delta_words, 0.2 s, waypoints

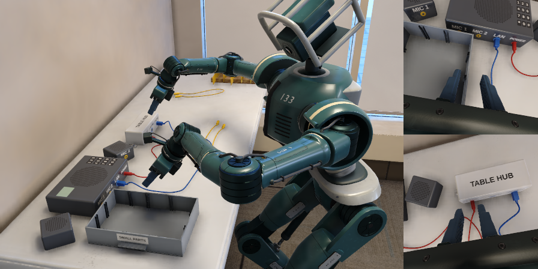R -220 635 1449, -47 87 13, 23 -2 97, 26. L -185 673 1015, -60 78 18, 29 -1 96, 36. Base. Camera 1525, -2 46 89, 100 4 0

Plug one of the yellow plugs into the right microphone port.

R down 1 tipaway 0 L right 40 down 12 near 11 tipnear 1 ccw 4 tipright 3
